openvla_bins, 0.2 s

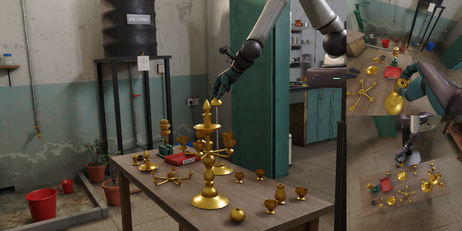R 188 -83 1323, -35 94 2, -30 -13 95, 23, tips 16 28 124, 24 66 125, 6 67 125, -10 43 56, -22 42 51. Base. Camera 462, -5 -99 -15

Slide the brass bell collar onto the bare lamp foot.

129 141 130 128 128 128 23 128 128 128 127 127 127 128 128 128 128 128 128 128 128 128 128 128 128
